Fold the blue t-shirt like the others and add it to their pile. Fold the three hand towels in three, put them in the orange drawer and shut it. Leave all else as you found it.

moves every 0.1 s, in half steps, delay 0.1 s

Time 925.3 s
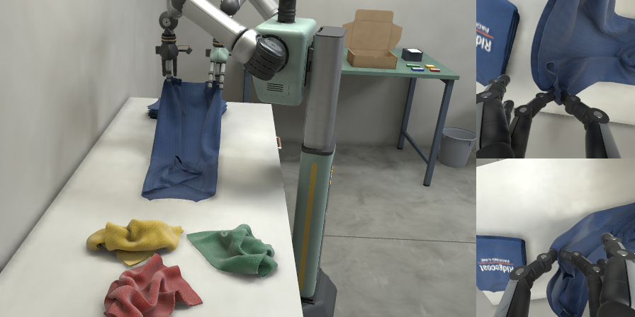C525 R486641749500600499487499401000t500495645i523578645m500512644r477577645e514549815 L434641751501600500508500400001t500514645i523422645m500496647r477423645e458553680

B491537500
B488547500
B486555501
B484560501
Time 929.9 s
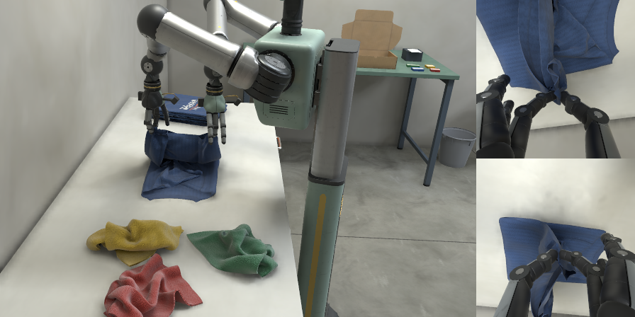C525 R484666663500600500523500403000t500495645i523578645m500512644r477577645e481560728 L430666665500600500470500404001t500514645i523422645m500496647r477422645e444560599

R501538460501482502500 L501536460500516500500
R499536461499482502500 L501536460500516500500
R502536462498484501500 L501538460500516500500
R502538462500484500500 L502538462500516500500
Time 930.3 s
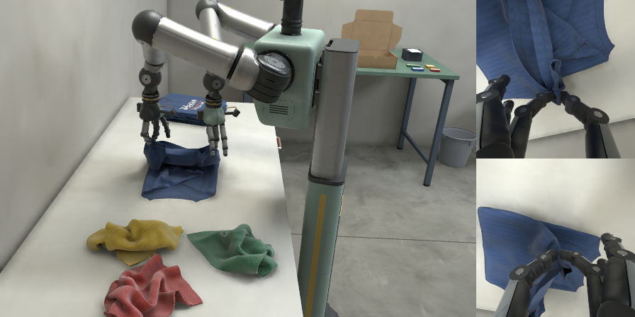C525 R484674655500600500536500407000t500495645i523578645m500512644r477577645e475567717 L430674657500600500459500409001t500514645i523422645m500496647r477422645e442563593

R500538463500484500500 L504536462500516500500
R499538461500484500500 L503536460500516500500
R502538462498484501500 L502538462500516500500e488534472
R502538462499484502500 L504538462498518501500e488536472
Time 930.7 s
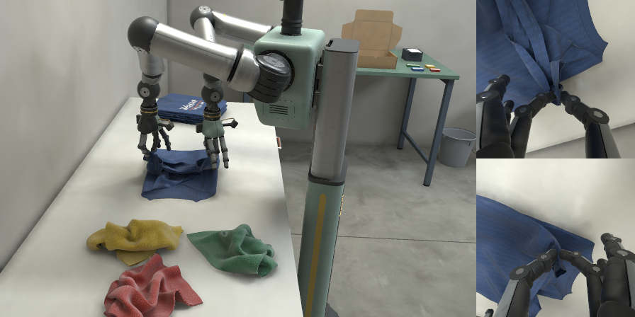C525 R483683647501600501546500411000t500495645i523578645m500512644r477577645e471573708 L430683648500600500448500414001t500514645i523422645m500496647r477423645e440567587

R500538463501484502500 L504538462498516501500
R500536465500484500500 L503536466501516502500e493532475
R501532466498484501500 L503534466501514502500e493536469
R500528471498486501500 L504530470500514500500e495530474
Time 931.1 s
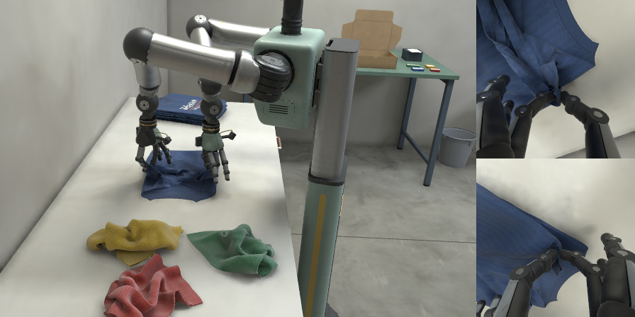C525 R483692637500600500558500419000t500495645i523578645m500512644r477577645e468581696 L430692639500600500437500422000t500514645i523422645m500496647r477422645e437576579

R502524477500490500500 L504524476500512500500
R501518483500492500500 L501518483500508500500
R501512489 L503512489e499516488
R501506496499498502500e500500494 L503504495498502501500e498516492
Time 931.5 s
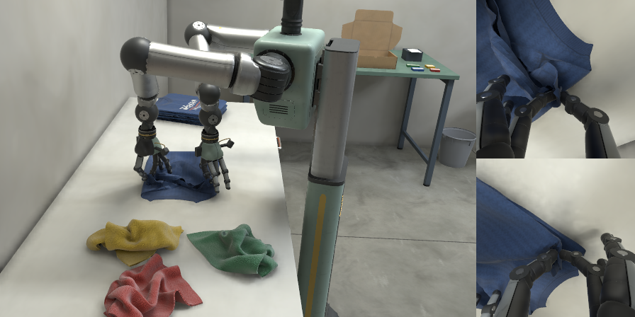C525 R483697632500600500564500423000t500495645i523578645m500512644r477577645e468585691 L430697634500600500431500427000t500514645i523422645m500496647r477422645e437579575

Le499510496
hold
hold
hold
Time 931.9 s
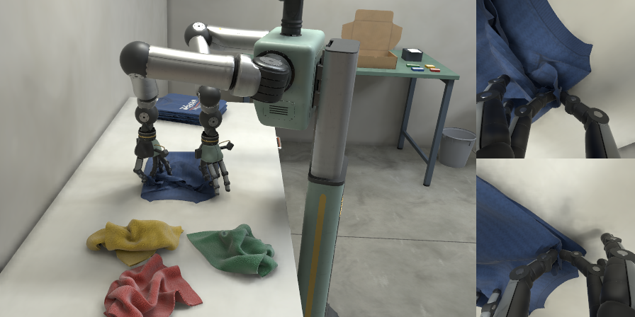C525 R483698632499600500564500423000t500495645i523578645m500512644r477577645e468584691 L430698634500600500431500428000t500514645i523422645m500496647r477422645e437580575

hold
hold
R503498503 L504498505
hold
hold
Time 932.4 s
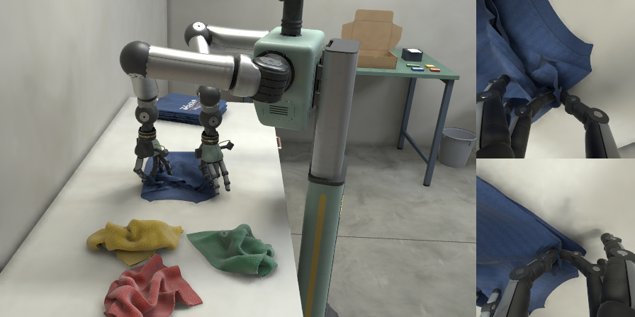C525 R483698632500600500564500423000t500495645i523578645m500512644r477577645e468584691 L430698634500600500431500428000t500514645i523422645m500496647r477422645e437580575

hold
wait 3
R502500499 L501500496
R503502495 L500500492
R504502491 L501500487
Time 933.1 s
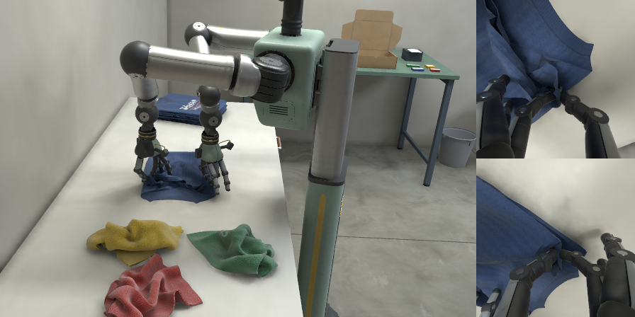C525 R483698632499600500564500423000t500495645i523578645m500512644r477577645e468584691 L430698634500600500431500428000t500514645i523422645m500496647r477422645e437580575

R503502489e498518501 L502498485
R501504489e499528502 L502498485
R500504492500500500500e499522502 L500500485
R502502493e499512498 L501500487
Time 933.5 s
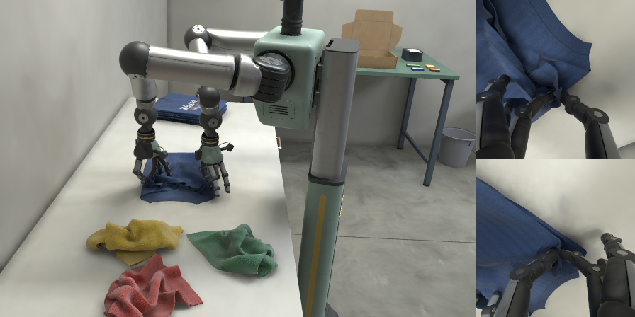C525 R483699630500600500564500423000t500495645i523578645m500512644r477577645e468588690 L429698631500600500431500428000t500514645i523422645m500496647r477422645e437580572

R502500493e499506496 L502498491e500508485
hold
L501498498
hold
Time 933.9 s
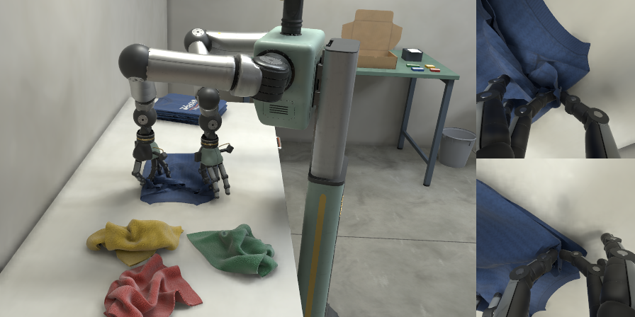C525 R482699628500600500564500424000t500495645i523578645m500512644r477577645e468589689 L429698628500600500431500428000t500514645i523422645m500496647r477422645e437581569

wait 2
L502498501
Rm500466480r500501500 Lt500473485m500537472
Rt500514491i500506497m500476488r500507497 Lt500482491i500494497m500525483r500493497
Rt500492498i500516490m500498498r500517491 Lt500501498i500486492m500499496r500486492
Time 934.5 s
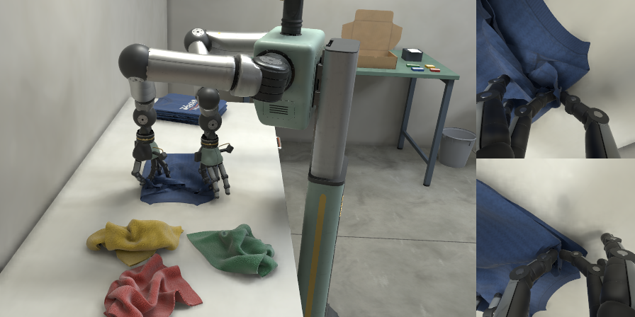C525 R482699628500600500564500424000t500495645i523578645m500512644r477578645e468589689 L429698628500600500431500428001t500514645i523422645m500496647r477422645e437581569

Rt500477500i500518489m500514502r500522486 Lt500514500i500481489m500479500r500479487
Rt500475500m500518502r500518487 Lt500517501i500485490m500476500
Rt500478501i500511492m500519503 Lt500518501i500489492m500476501r500489492
Rt500489500i500508494m500509501r500505496 Lt500509500i500492494m500489500r500493495
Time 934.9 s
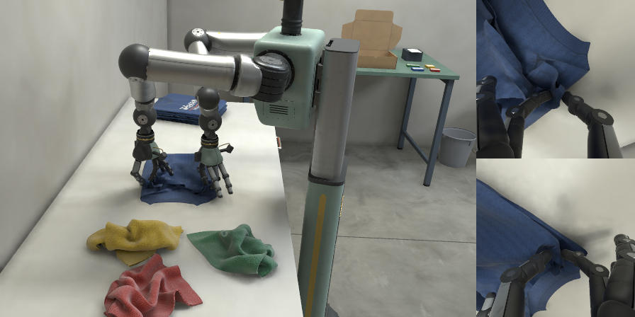C525 R482699628500600500564500424029t500477645i523595635m500523646r477599632e468589689 L429698628500600500431500428029t500524645i523404634m500478646r477403633e437581569

Rt500496500i500506495m500502500 Lt500503500m500497500
Rm500499500r500501499
Ri500501499 Lm500501500
Rt500501500
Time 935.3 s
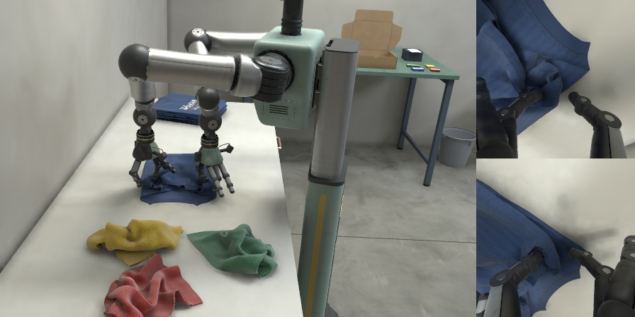C525 R482699628500600500564500424041t500470645i523602630m500528646r477603629e468589689 L429698628500600500431500428041t500530645i523397629m500471646r477398629e437581569

Rr500503497
Rr500504496
Rr500504496
Rr500504496
hold
Rr500504496
hold
R502496501 L502496501
R502484501 L502490499
R501468502 L502482499
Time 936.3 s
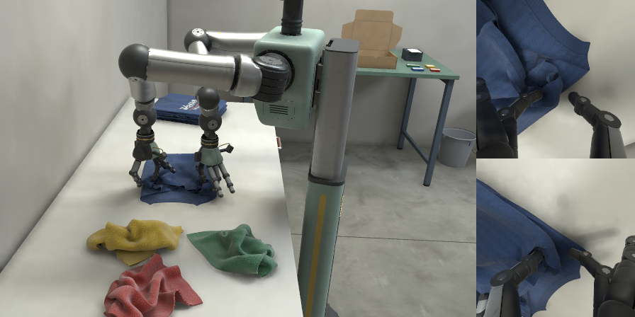C525 R482699628500600500564500424040t500470645i523603629m500528646r477599632e468589689 L429698628500600500431500428040t500530645i523397629m500471646r477397629e437581569

R501450502 L501472498
R501438504 L499466498
R501444510500506500500 L499462498
R501456516500510500500 L499462498
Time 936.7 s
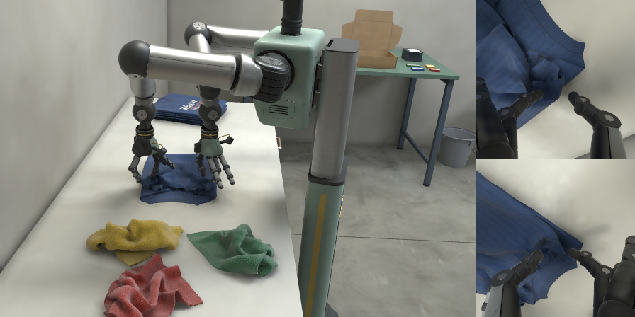C525 R482690629499600500564500424040t500470645i523603629m500528646r477599632e468583691 L429693628500600500431500428040t500530645i523397629m500471646r477397629e438578567

R502466531502514499500 L499462502500496500500
R504470543500516500500 L500464506500492500500
R508472556499516498500 L497468513500488500500
R507476569500514500500e511476570 L493470521500486500500e502484514
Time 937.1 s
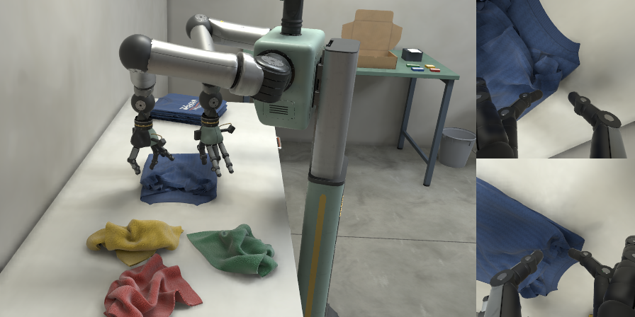C525 R482682635499600500557500418040t500470645i523603629m500528646r477599632e469578699 L428685628500600500433500426040t500530645i523397629m500471646r477397629e439574566

R509480583500514500500 L491472526500486500500e500484523
R512482592500516500500 L488472530500486500500
R513486598502516499500 L485474535500488500500
R513492598502514499500 L485480535500488500500
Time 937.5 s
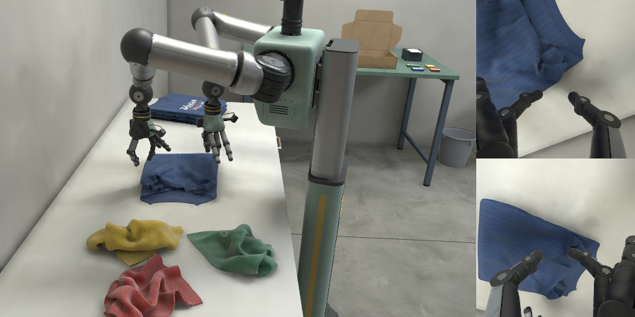C525 R484677654500600500546500411040t500470645i523603629m500528646r477599632e475573722 L425679634500600500442500418040t500530645i523397629m500471646r477397629e439570571

R510496580500510500500 L489486528500490500500
R508498556500506500500 L493490519500494500500
R506498527 L496494509
hold
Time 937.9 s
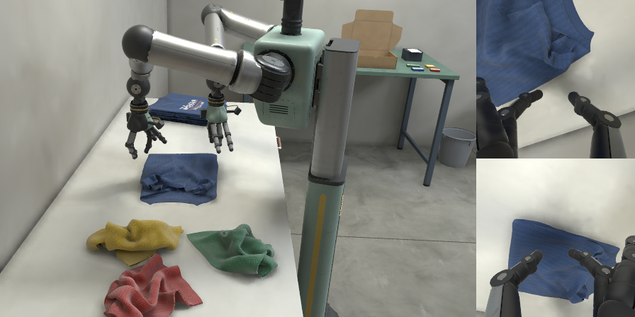C525 R486676669500600499540500408040t500470645i523603629m500528646r477599632e481573734 L423676639500600500447500415040t500530645i523397629m500471646r477397629e439570574

L501498498
hold
hold
R502500501
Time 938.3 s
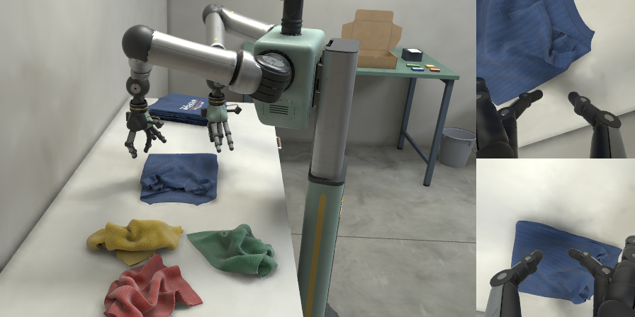C525 R486676670500600500540500408040t500470645i523603629m500528646r477599632e481573735 L422676639500600500447500415040t500530645i523397629m500471646r477397629e439570575

B501496500
B503485500
B506471501
B509457501
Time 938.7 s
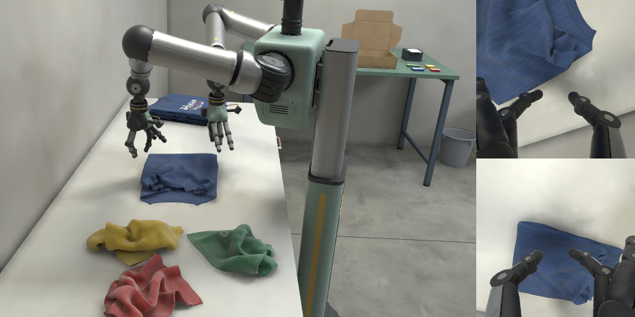C525 R486676671500600501540501408040t500470645i523603629m500528646r477599632e481573738 L423676641500600501447501415040t500530645i523397629m500471646r477397629e439570577

B511448500
B512444500
B512447501
B510454501
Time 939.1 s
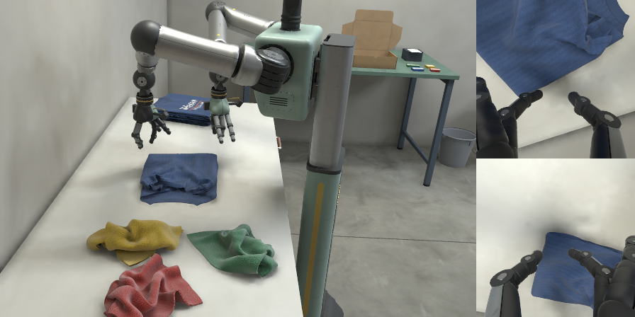C525 R488676694500600500540500408040t500470645i523603629m500528646r477599632e483573759 L424676664500600500447500415040t500530645i523397629m500471646r477397629e440570599

B508465501
B504481500
hold
hold
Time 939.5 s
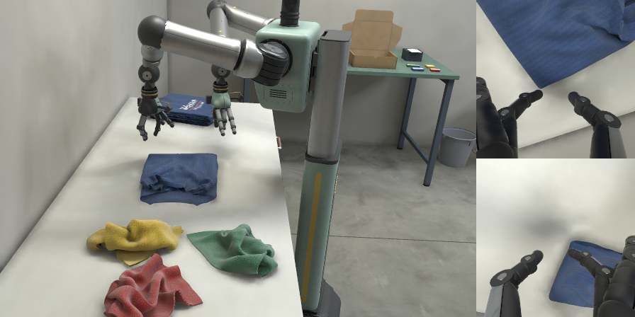C525 R488676711500600499540500408040t500470645i523603629m500528646r477599632e483573774 L425676680500600500447500415040t500530645i523397629m500471646r477397629e441570614

hold
hold
hold
hold
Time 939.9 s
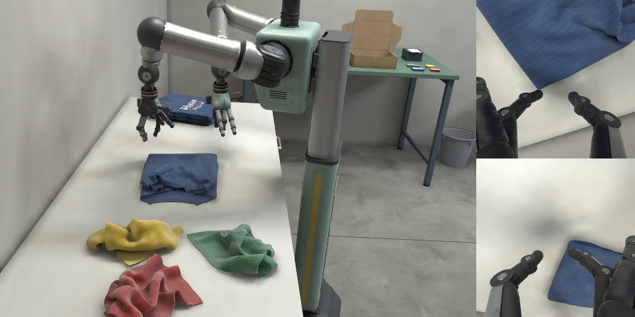C525 R488676708500600500540500408040t500470645i523603629m500528646r477599632e483573774 L425676678500600500447501415040t500530645i523397629m500471646r477397629e441570614

hold
hold
hold
Rr500504497 L502498499500504500500t500498500m500503500
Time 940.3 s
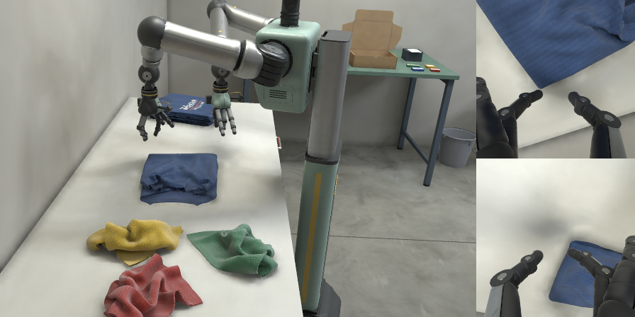C525 R488676710500600500540500408040t500470645i523603629m500528646r477599632e483573775 L425676679500600500447500415040t500530645i523397629m500471646r477397629e441570614

R500500500t500504499i500499501m500494499r500503498 L501500504500510500500t500496499i500501501m500507499r500501501
R499500498500502500500t500501500i500501500m500499500r500503497 L502500506498516501500t500499500i500501500m500501500r500500499
Rt500503499i500499500m500495499r500501499 L502500506498522499500t500497499m500504499r500501500
R499498496498504501500t500509498i500496503m500488497r500499501 L500500506498526499500t500500501i500500499m500498501r500499499
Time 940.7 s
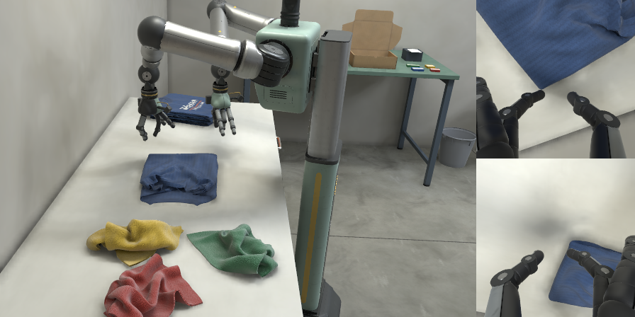C525 R488676709500600500539500408035t500472644i523603629m500525646r477601631e483573774 L425676679500600500442500419034t500528644i523398629m500476646r477398630e441569615

R498498494t500500501i500499500m500499500r500502498 L502502508498528499500i500496496
R498500494498504501500m500504501r500503497 L502502508500530500500i500496496r500499500
R498500494i500506495 L500500508500532500500
R496500495500504500500r500504497 L502500508498530499500i500496496
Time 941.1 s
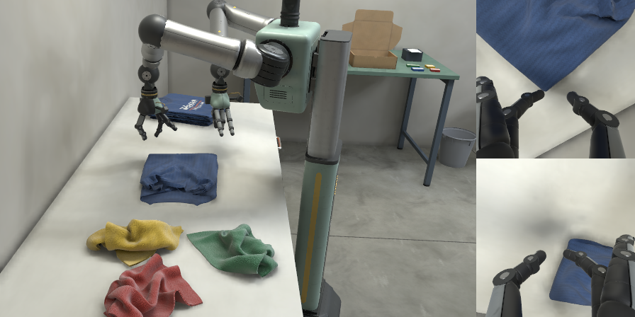C525 R487676708500600499537499407029t500475644i523597634m500521645r477600632e483574774 L425677681501600498426500433036t500528645i523401632m500474647r477397628e441569618

R496502495498506499500t500499500 L502502508498530499500i500496496
R496502493498506499500r500503497 L502504508498530499500i500496496
R496502493498506501500r500501499 L502502508498530501500e503492524
R498502492498506501500 L502502508498530501500e505488524
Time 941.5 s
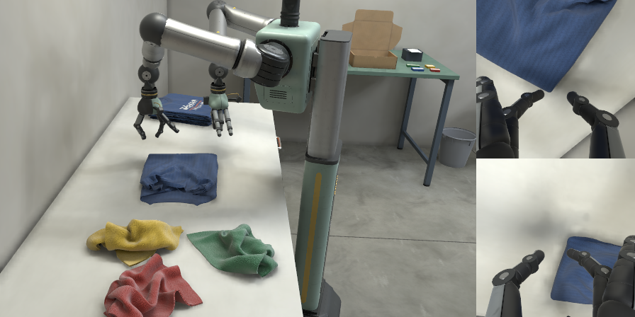C525 R486677707500600498534498406036t500473645i523602630m500526646r477603629e483574774 L425677683502600497412500452036t500528645i523401633m500474647r477397629e442568622

R498504492498506501500 L502502508498530499500e504492522
R496504493498506501500 L502502508498530499500i500496496e501502518
R496504493498506501500 L504502507498530501500e501500518
R498504492 L504504507500530500500e503496518
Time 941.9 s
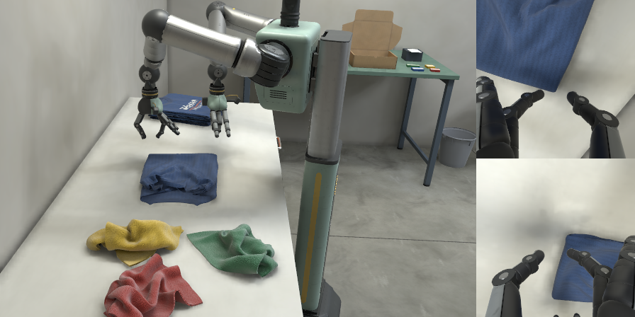C525 R485678705500600496529496404036t500472645i523603629m500526646r477603629e482576774 L425678685501600495403500476036t500528645i523402633m500474647r477397629e442566627

R498504492498504501500 L504502505499530498500e503496520
R496504493498506499500 L504502505498530499500i500496496
R496506493498506499500 L504502507498530499500
R496506493498506501500 L504504507498530499500e499510513
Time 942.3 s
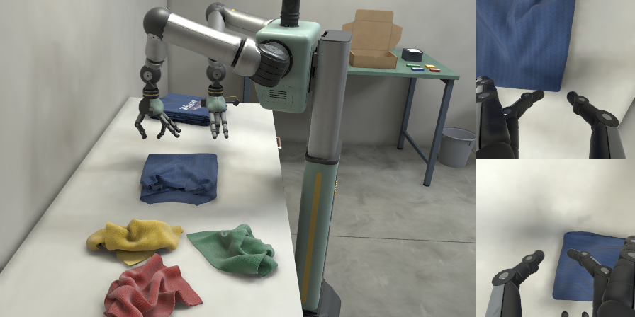C525 R484679704501600495525495403036t500472645i523603629m500526646r477603629e482577774 L425679686501600493400500499036t500528645i523402633m500474647r477397629e443565631

R498506492498506501500 L504504507499530498500i500494494e496518507
R498506492498506501500 L506504507499530496500e497514511
R498506492500506500500 L506502507497530497500
R498506492500506500500 L507502509498530499500i500496496
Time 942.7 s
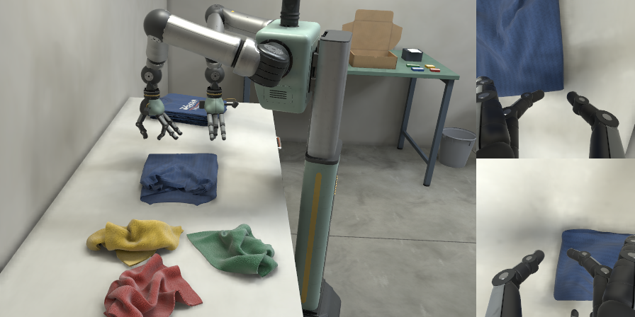C525 R483681702500600493521493402036t500472645i523603629m500526646r477603629e481579773 L426680688501600492402502519036t500528645i523401633m500474647r477397629e443567632

R498506494498506501500 L507502509499530498500
R498506494498506499500 L507504509499530496500
R498506492498506499500 L507504509499530496500e500510516
R496508493498504501500 L507504509499530498500e497518511
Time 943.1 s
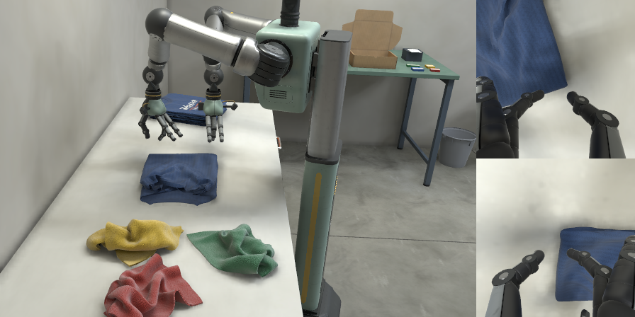C525 R482682701501600492516492402036t500472645i523603629m500526646r477603629e481581773 L427681690501600491410505543036t500528645i523402633m500474647r477397629e444567637

R496508493498504501500 L508504508499530498500i500496496e499514513
R498508492496506501500 L508506506497530497500
R500508494 L508506508497530497500
R499510496498504499500 L507504509499530498500
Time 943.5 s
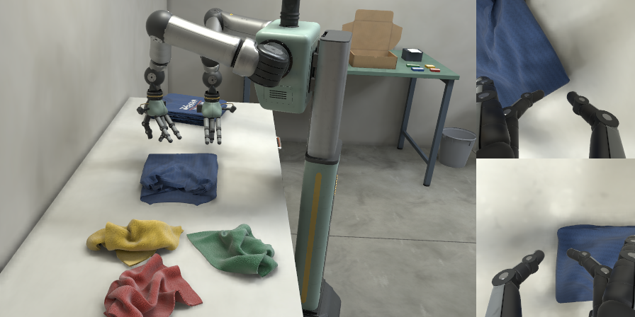C525 R481684699500600490513491401036t500472645i523603629m500526646r477603629e481583773 L428683691501599489421508560036t500528645i523402633m500474647r477397629e444568639

R498512494498504499500 L508506506499530498500i500496496e499512513
R498514492496504499500 L507506504497530497500e497520511
R498514492496504501500 L505508503497530497500
R498516494498506501500 L503508503499530496500
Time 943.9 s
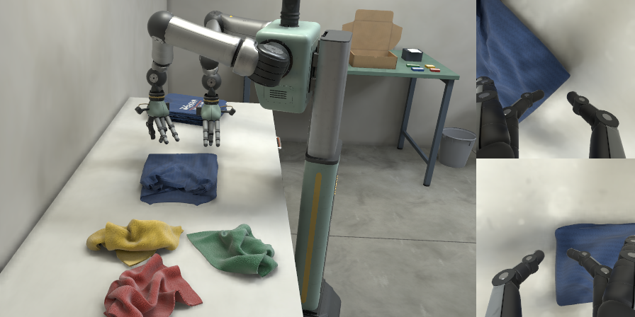C525 R480687698501599488510488401036t500472645i523603629m500526646r477603629e481585773 L429684693501599488437510577036t500528645i523402633m500474647r477397629e444570641

R500516494498504499500 L505508503499530496500i500494494
R500516494496504499500 L504508501499530498500e501510510
R498516494496504501500 L502510501499530498500i500496496e497520505
R498514494498504501500 L502514499497528497500i500496496e498520509
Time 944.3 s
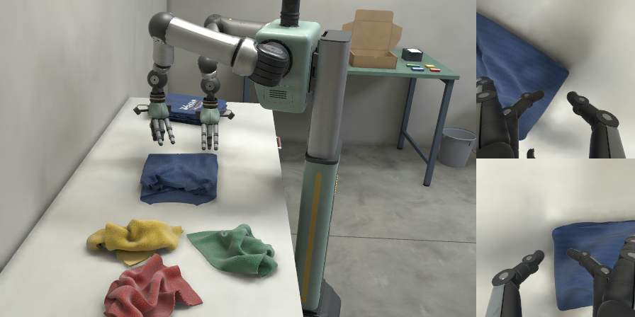C525 R479691697500599485506485401036t500472645i523603629m500526646r477603629e481590774 L430687694500599486458512590036t500528645i523401632m500474647r477397629e444572643

R498512494498504499500 L501518498496530495500
R500510494 L501520498496530495500i500496496e500520515
R501510496498502501500 L504522499496528495500e496532509
R501510496498502501500 L502522499499526496500
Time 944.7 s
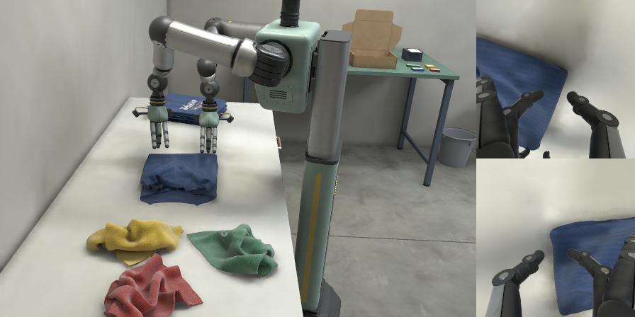C525 R479694696501599484504484401036t500472645i523603629m500526646r477603629e481592774 L429690694501599484477515596036t500528645i523402633m500474647r477397629e444575646

R501508498 L502522499499524498500
R501504498500502500500 L502516499498518499500i500496496
R501502498 L502510499499512498500e500518508
R502502499 L502504499499506498500
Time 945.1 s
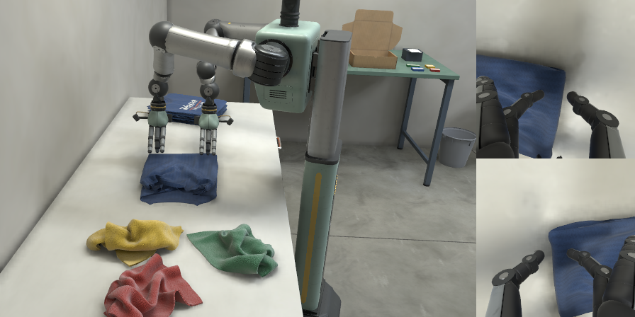C525 R478695695500599483502483401036t500472645i523603629m500526646r477603629e481594774 L430695694500599483495517598036t500528645i523402633m500474647r477397629e444578648

L501500498500502500500
L502498499i500494494
hold
hold
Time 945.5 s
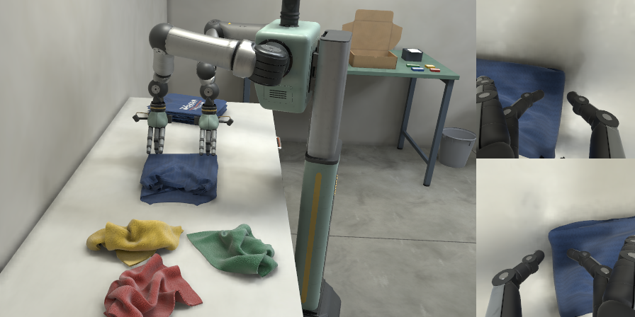C525 R478696695500599483502483401036t500472645i523603629m500526646r477603629e481594774 L430696694500598483498517598036t500528645i523402633m500474647r477397629e444580648

R503500495 L501500498i500496496
R504502491 L500504494
R505506488 L499508490
R507510488 L499512490
